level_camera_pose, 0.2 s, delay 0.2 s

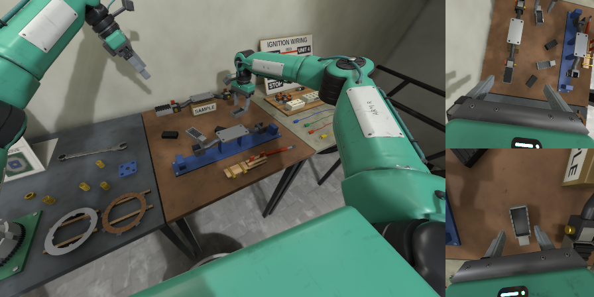R 94 401 693, 0 100 0, -65 0 76, 63. L -287 190 580, 38 90 19, 45 0 -89, 110. Head -19 46. Camera 1273, 0 72 69, 100 0 0
R524600423500600500435500576063 L428548395538590519545500411110 E500500

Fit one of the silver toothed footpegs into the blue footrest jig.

R522602423500600500435500576063
